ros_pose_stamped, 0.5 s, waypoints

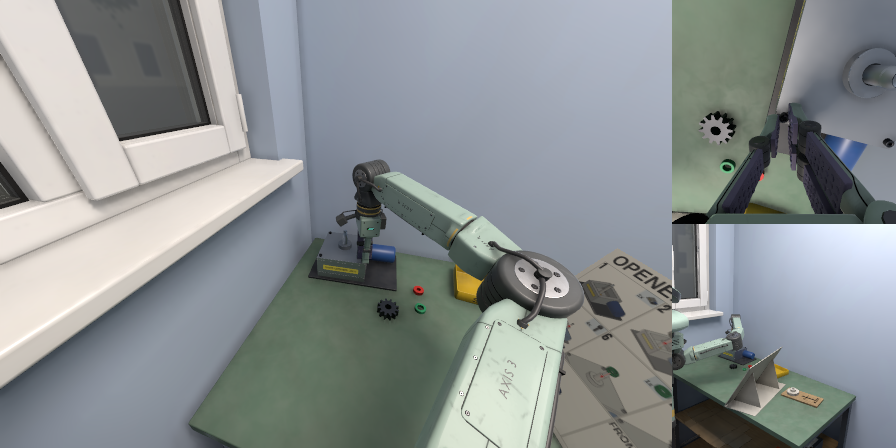R 780 107 104, 0 0 -100, 94 35 0, 9. Base. Camera 242 27 535, 82 26 -51, 30 -95 0
pose: {position: {x: 0.7800, y: 0.1066, z: 0.1039}, orientation: {x: 0.570, y: 0.822, z: -0.001, w: 0.001}}
gripper: {position: 0.0090}
base: {forward: 0.0000, left: 0.0000, turn_left: 0.000}

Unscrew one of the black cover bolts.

pose: {position: {x: 0.7834, y: 0.1112, z: 0.1040}, orientation: {x: 0.005, y: 1.000, z: -0.005, w: 0.003}}
gripper: {position: 0.0073}
